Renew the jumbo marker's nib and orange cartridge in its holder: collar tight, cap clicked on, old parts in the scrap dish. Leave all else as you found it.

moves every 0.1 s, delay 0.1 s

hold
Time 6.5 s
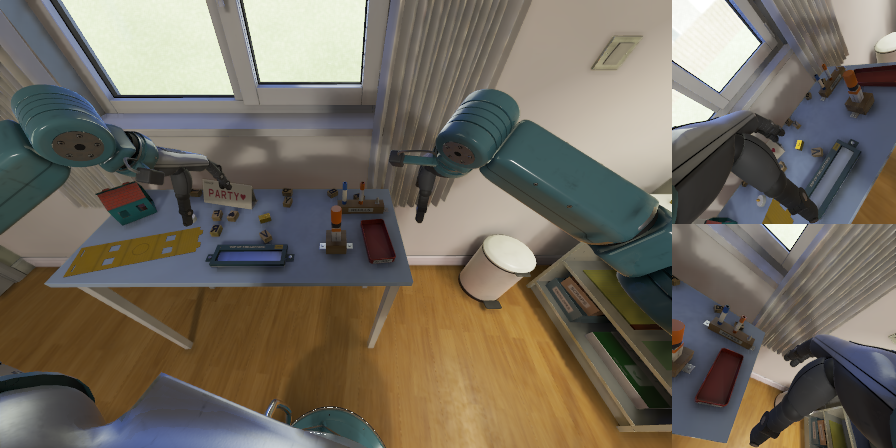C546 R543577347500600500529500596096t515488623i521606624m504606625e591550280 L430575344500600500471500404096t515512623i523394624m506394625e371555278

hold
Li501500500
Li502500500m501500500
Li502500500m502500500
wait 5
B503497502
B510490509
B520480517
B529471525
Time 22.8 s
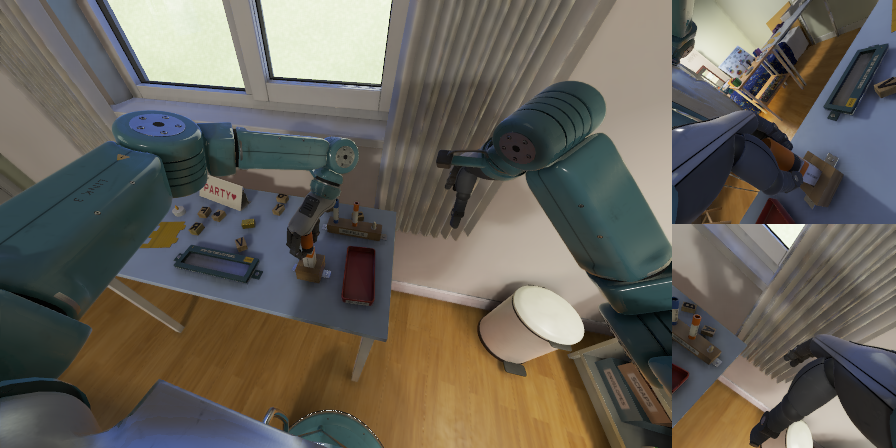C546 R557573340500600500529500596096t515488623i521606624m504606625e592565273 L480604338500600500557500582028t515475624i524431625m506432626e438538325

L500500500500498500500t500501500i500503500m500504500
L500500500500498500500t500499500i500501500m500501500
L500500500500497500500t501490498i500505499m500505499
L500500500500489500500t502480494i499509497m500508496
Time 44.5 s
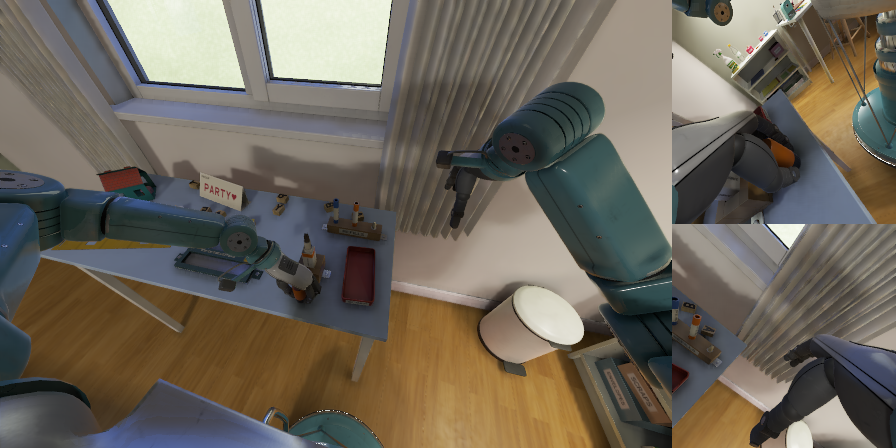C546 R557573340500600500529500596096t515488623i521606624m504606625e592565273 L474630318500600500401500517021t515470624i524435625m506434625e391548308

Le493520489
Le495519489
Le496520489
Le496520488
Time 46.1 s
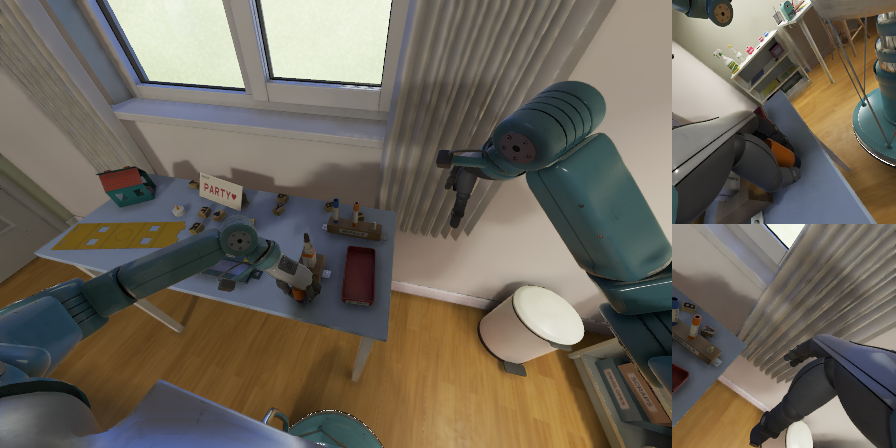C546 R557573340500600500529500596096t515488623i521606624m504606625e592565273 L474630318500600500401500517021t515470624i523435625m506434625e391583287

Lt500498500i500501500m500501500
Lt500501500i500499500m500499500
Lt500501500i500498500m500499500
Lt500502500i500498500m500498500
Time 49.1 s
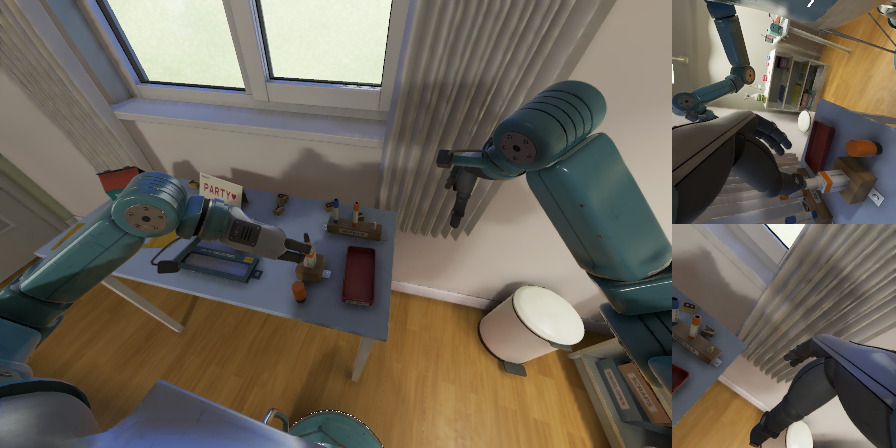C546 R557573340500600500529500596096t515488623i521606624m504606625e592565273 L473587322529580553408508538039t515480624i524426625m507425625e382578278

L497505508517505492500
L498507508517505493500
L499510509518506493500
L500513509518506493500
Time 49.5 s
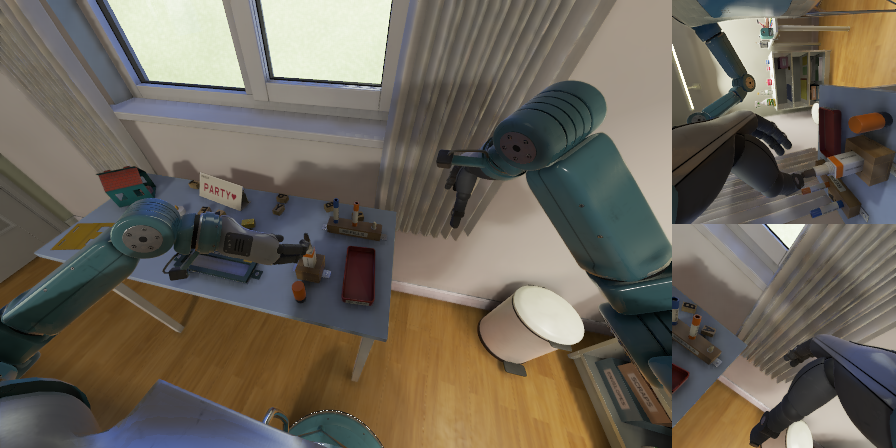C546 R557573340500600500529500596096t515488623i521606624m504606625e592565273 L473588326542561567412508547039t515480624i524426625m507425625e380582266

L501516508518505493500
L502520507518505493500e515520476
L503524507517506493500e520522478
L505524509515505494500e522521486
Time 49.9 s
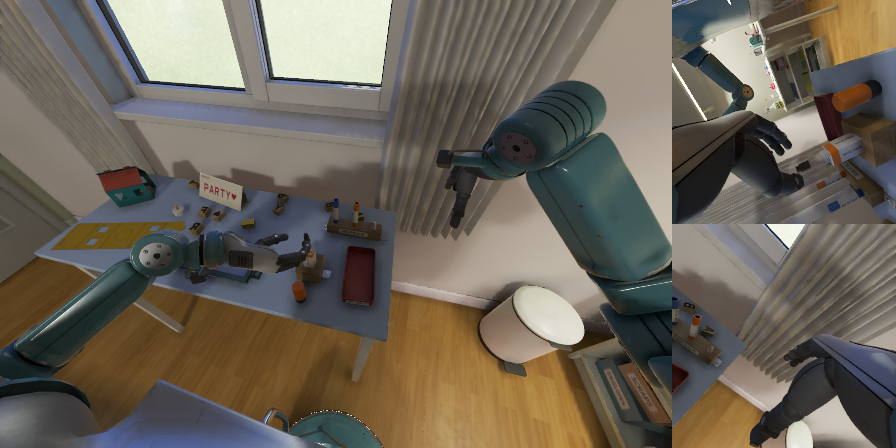C546 R557573340500600500529500596096t515488623i521606624m504606625e592565273 L474594330553537576417504555039t515480624i524426625m507425625e384589256

L509520513510503496500
L511513515506501498500
L509506511503501500500
L505502506
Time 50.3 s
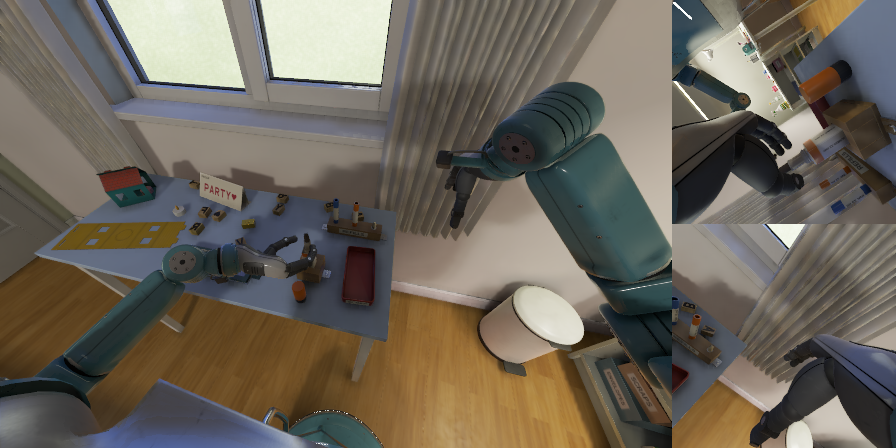C546 R557573340500600500529500596096t515488623i521606624m504606625e592565273 L477602335559521578420501560039t515480624i524426625m507425625e392597254

hold
hold
L500500500
hold
Lt500494500i500504500m500505500
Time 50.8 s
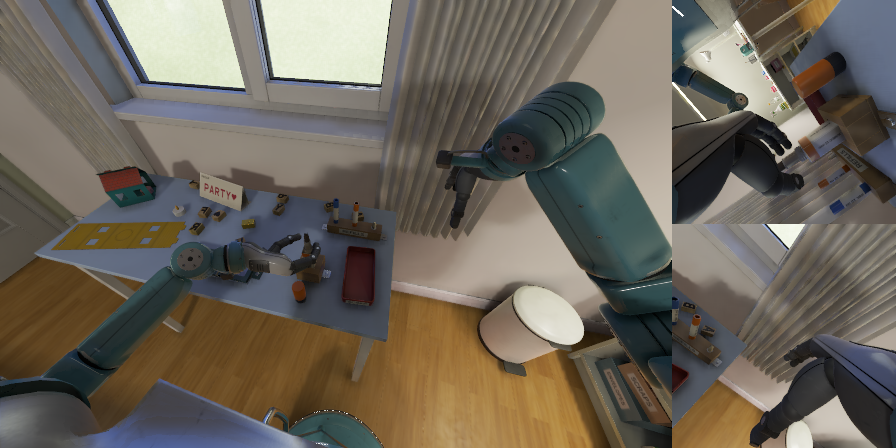C546 R557573340500600500529500596096t515488623i521606624m504606625e592565273 L479602337559521578420500560039t515480624i524426625m507425625e393597256

L500500500500500501500i500505500
Lt500494500m500505500
Lt500495500i500505500m500505500
Lt500496500i500505500m500505500
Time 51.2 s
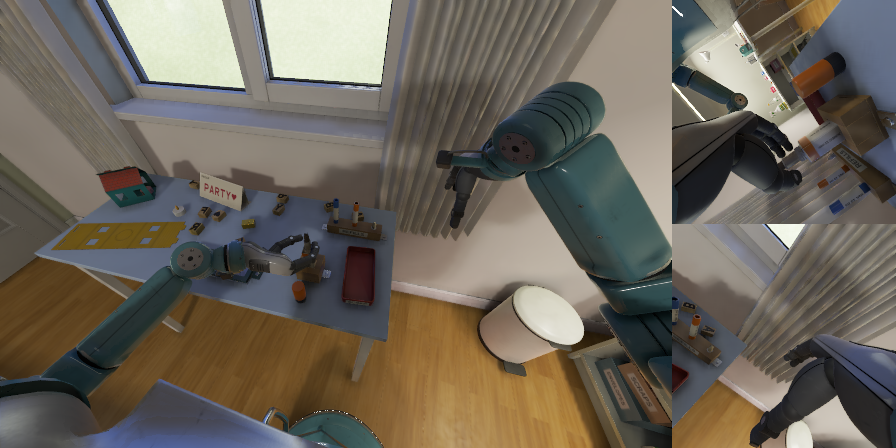C546 R557573340500600500529500596096t515488623i521606624m504606625e592565273 L479602337559521578420499560028t515474624i524431625m506431625e393597256

Lt500496500i500505500m500505500
L500501500t500496500i500505500m500505500
Lt500496500i500505500m500505500
Lt500496500i500505500m500505500
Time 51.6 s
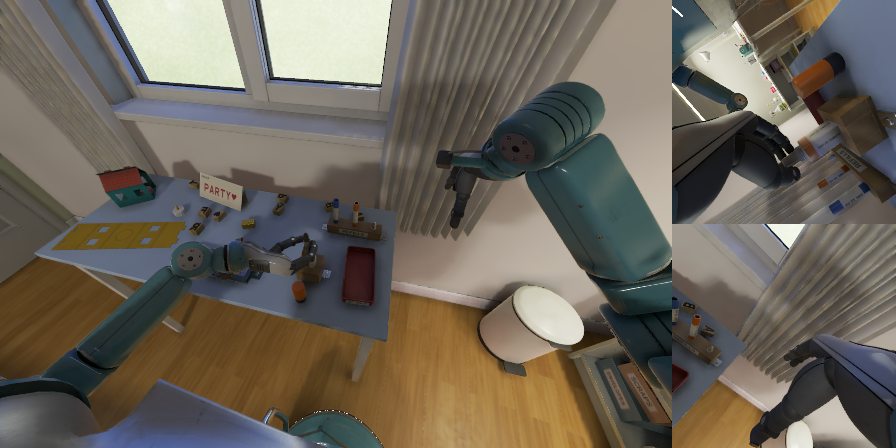C546 R557573340500600500529500596096t515488623i521606624m504606625e592565273 L479602337559521578420499560017t515469624i524437625m506437625e393597256

L500500500500500499500t500496500i500505500m500505500
Lt500499500i500501500m500501500
Lt501493498i499503499m500503498
Lt501487496i499506498m499506497
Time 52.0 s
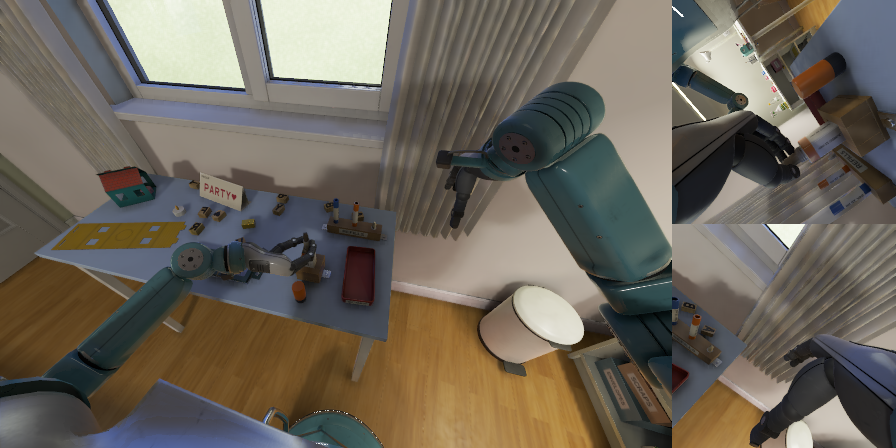C546 R557573340500600500529500596096t515488623i521606624m504606625e592565273 L479602337559521578420500560013t515468625i524439626m507440626e394598256

Lt501489496m499505497
L500499500t501489497i499507498m500506498
L500495500
L500489500m500506498
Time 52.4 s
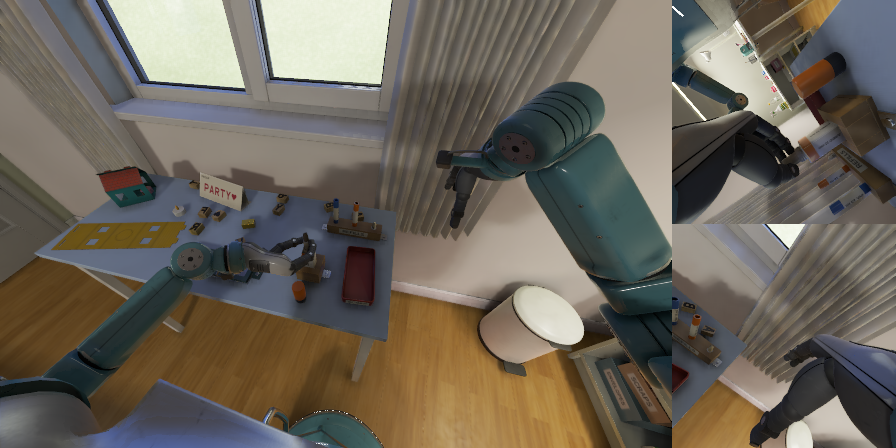C546 R557573340500600500529500596096t515488623i521606624m504606625e592565273 L479602337559521578420500560011t515466624i524440626m507441626e393597256

L500478501
L500468501
L500460500
L500456500
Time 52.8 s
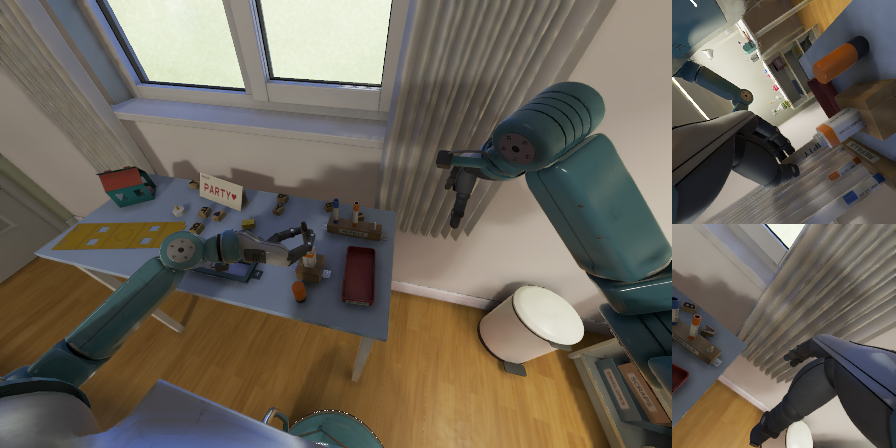C546 R557573340500600500529500596096t515488623i521606624m504606625e592565273 L479592337559521578420500560011t515467625i524440626m507441626e391595259

L501453500499500500500
L506459501497499501500
L516477503491497503500
L525494506486496505500
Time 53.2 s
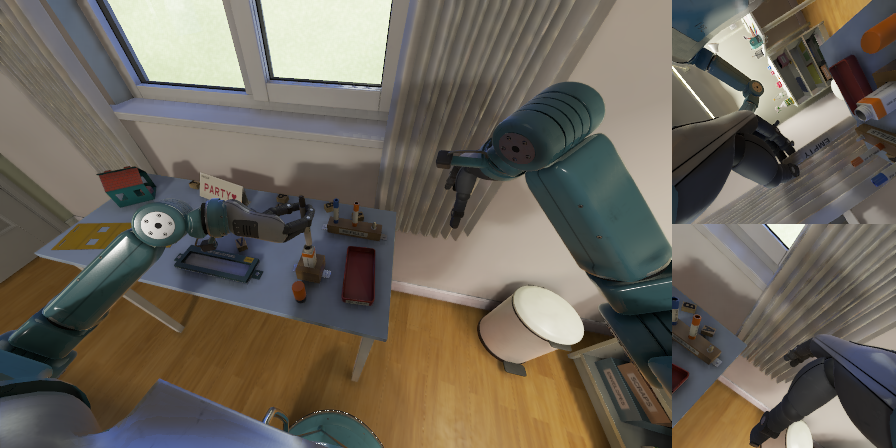C546 R557573340500600500529500596096t515488623i521606624m504606625e592565273 L481574337557524578419500559011t515467625i524440626m507441626e386588269

L530504507484495506500t501488496
L531508507484494507500t501486495i499507497m499507497
L530510506483494507500t501485495i499508497
L528512506483494507500t501484494m499508496
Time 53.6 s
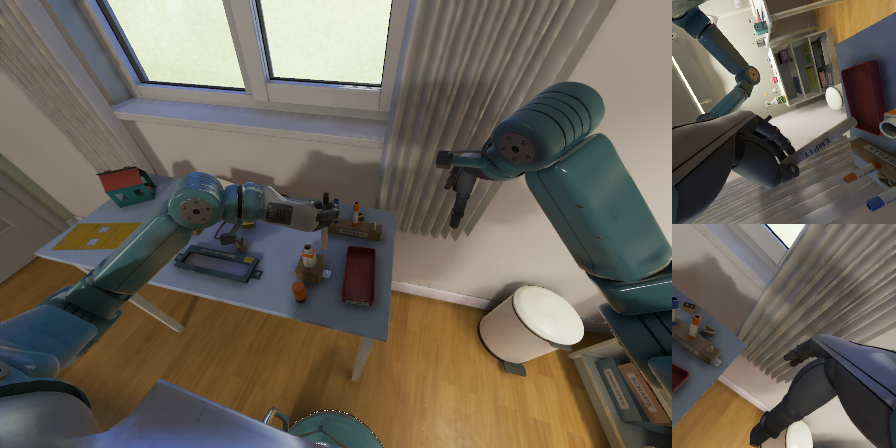C546 R557573340500600500529500596096t515488623i521606624m504606625e592565273 L493577340548547574415505552010t515466624i524441625m506441626e394587285

L525514506483495506500t501484495
L522514506483495506500
L520516505483494507500t501486496m500507497
L518517504483494507500t501489497i499506498m500505498
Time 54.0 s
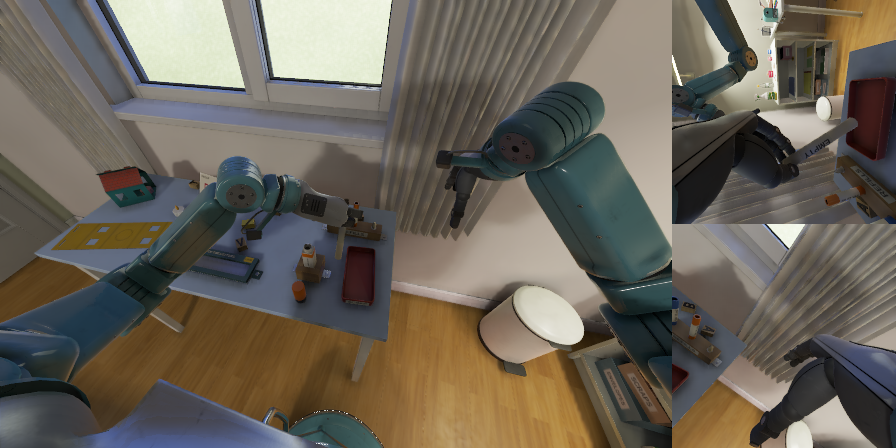C546 R557573340500600500529500596096t515488623i521606624m504606625e592565273 L503583342537568563410508543010t515466624i524441625m506441625e409588297

L515518504483495507500t501488496
L512520504483495507500m500505498
L510521504484494507500
L509522504484494507500
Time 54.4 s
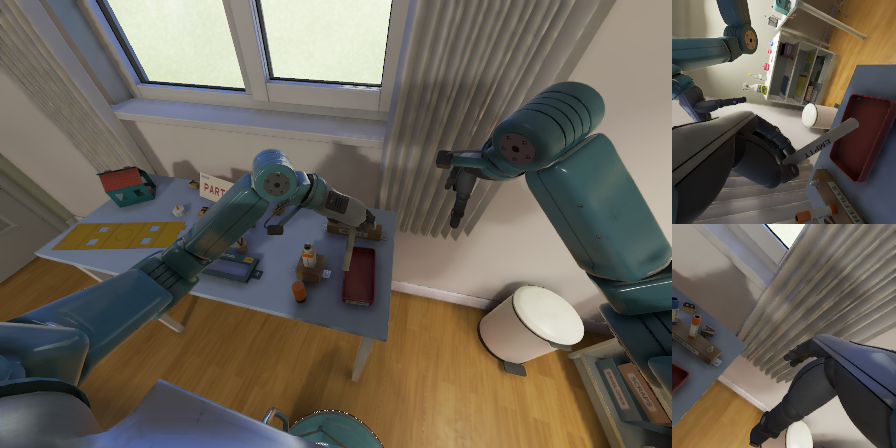C546 R557573340500600500529500596096t515488623i521606624m504606625e592565273 L508592343524585546406508533010t515466624i524441625m506441625e420587303

L508523503484494507500
L507524503483495506500
L507524504483495506500
L506523504484494507500
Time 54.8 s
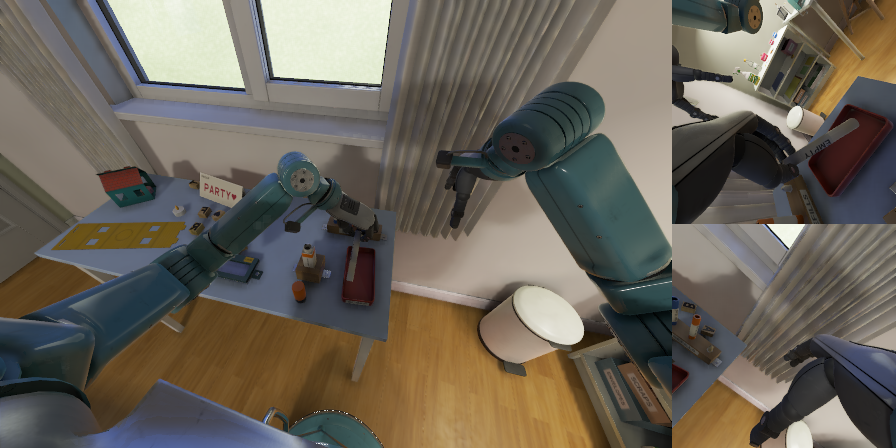C546 R557573340500600500529500596096t515488623i521606624m504606625e592565273 L511603344512596525403506524010t515466624i524441625m506441625e428587306

L506523503485494507500t501489497
L505520502487495505500
L504515502490497504500
L502508502494498503500
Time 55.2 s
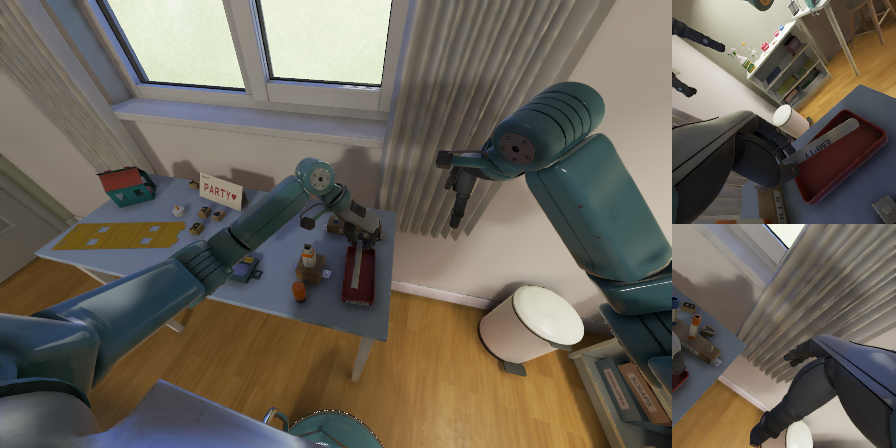C546 R557573340500600500529500596096t515488623i521606624m504606625e592565273 L513612344502600505401501516011t515467624i524441625m506441625e435586307

L501503501
L500501500
hold
hold
L500504500499500500500
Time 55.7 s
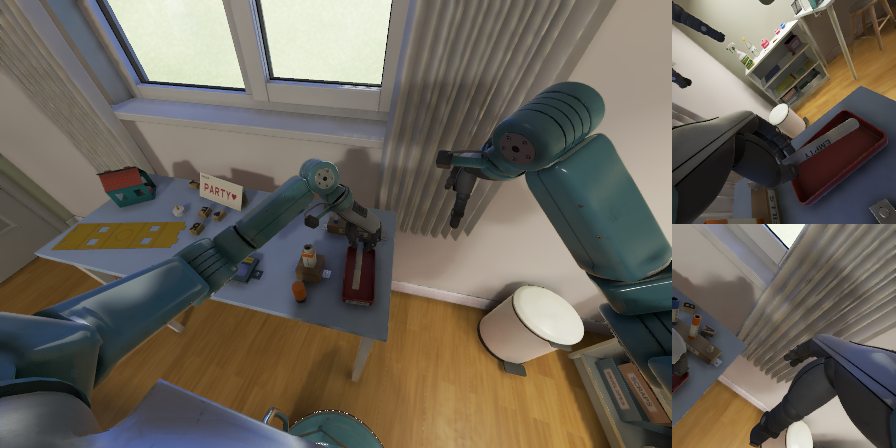C546 R557573340500600500529500596096t515488623i521606624m504606625e592565273 L513614345500600502401499515011t515467624i524441625m506441625e437585308

L500509500497500500500
L500516499494499500500
L500521499492499501500
L501524499491499501500
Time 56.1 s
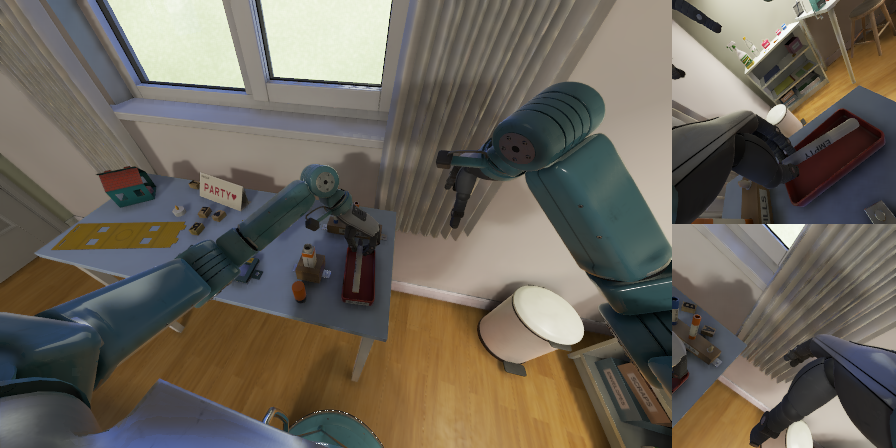C546 R557573340500600500529500596096t515488623i521606624m504606625e592565273 L513619344499600495401500514011t515467624i524441625m506441625e438586307

L501523500491499501500
L500519501492499501500
L500514502493499501500
L500509501495499501500
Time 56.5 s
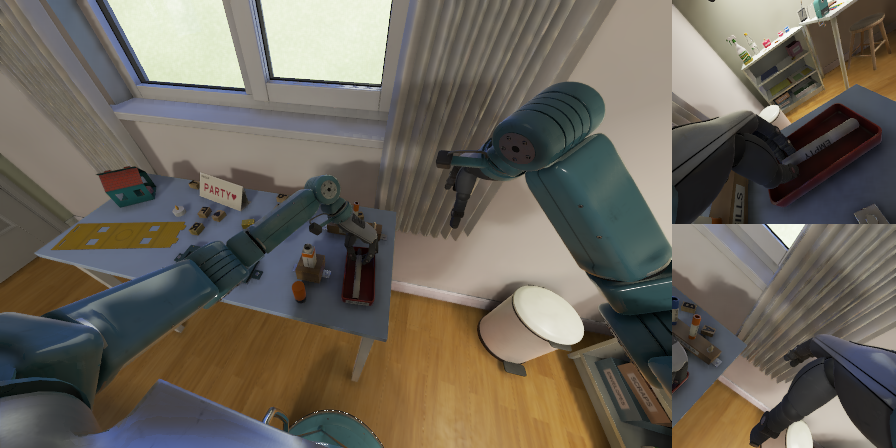C546 R557573340500600500529500596096t515488623i521606624m504606625e592565273 L513628344498598481401500512011t515467624i524441625m506441625e443586307

L501505501497500500500
hold
L500501500
hold
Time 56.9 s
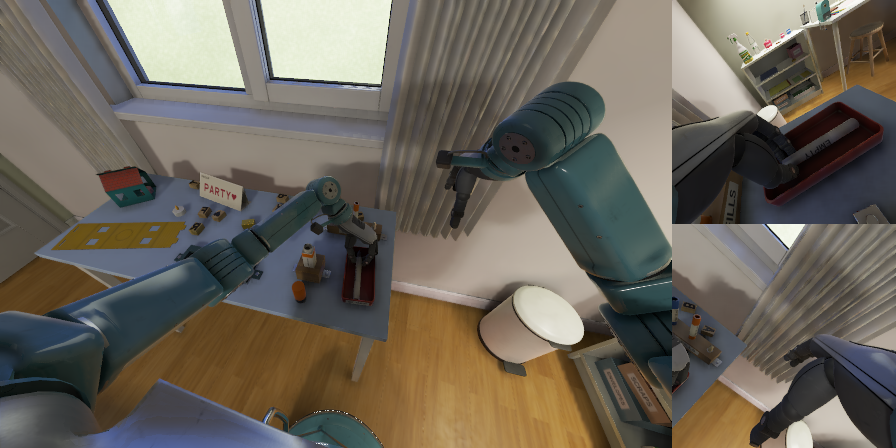C546 R557573340500600500529500596096t515488623i521606624m504606625e592565273 L514629344498598479401500512011t515467624i524441625m506441625e444585308

hold
Lt502488496
hold
hold
L499501500
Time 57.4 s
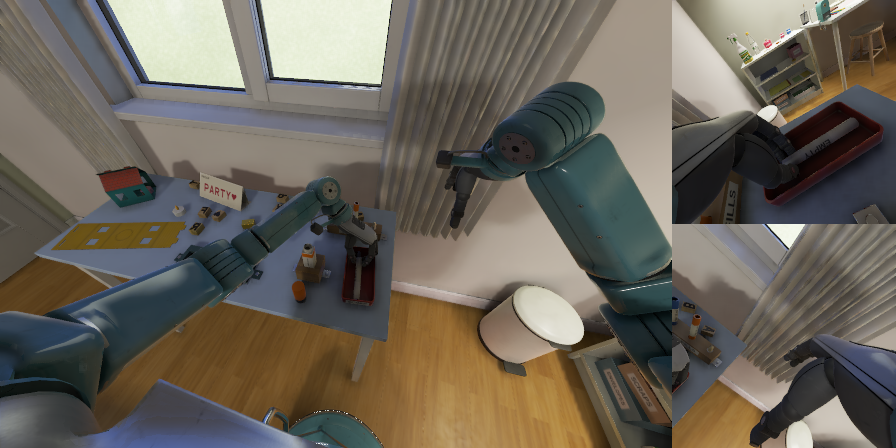C546 R557573340500600500529500596096t515488623i521606624m504606625e592565273 L514629344498598479401500512011t515467624i524441625m506441625e444585307

hold
Lt502487496
Lt502486496i498507498m500506498
Lt502484495i498508497m500507497
Lt501492498i499504499m500503499
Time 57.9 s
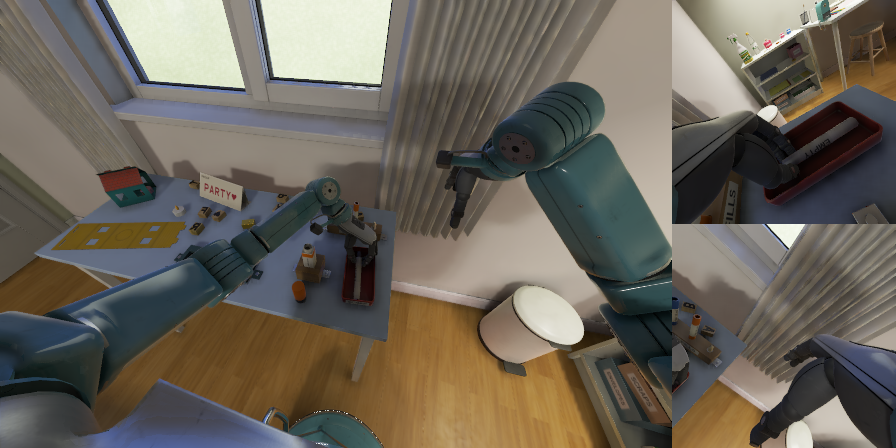C546 R557573340500600500529500596096t515488623i521606624m504606625e592565273 L513629344498598479401500512010t515466624i524441625m506441625e444585307

Lt500501500i501500500m499500500
L500500500t500501500i501499500m500499500
Lt500501500i500498500m500498500
Lt500501500i500498500m500497500
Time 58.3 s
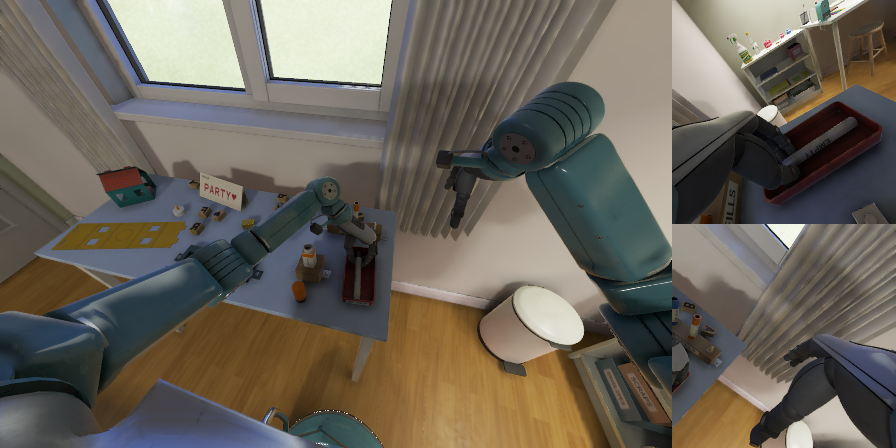C546 R557573340500600500529500596096t515488623i521606624m504606625e592565273 L513629344498598479401500512013t515469625i524440625m506441625e444585307

Lt500502500i500497500m500496500
Lt500503500i500497500m500496501
Lt500502500m500496501
hold
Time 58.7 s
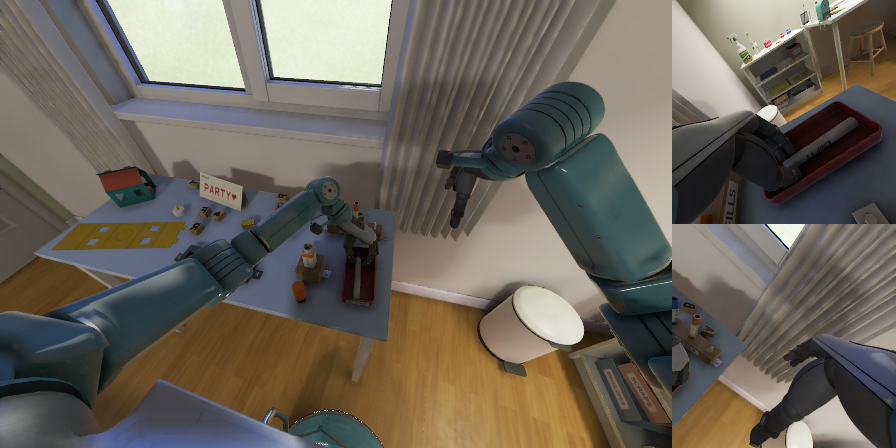C546 R557573340500600500529500596096t515488623i521606624m504606625e592565273 L513629344498598479401500512019t515471625i524436625m506437625e444585307

hold
Lm500498500
L500499500
L500495500500499500500
L500487500500497500500
L500478502501493501500
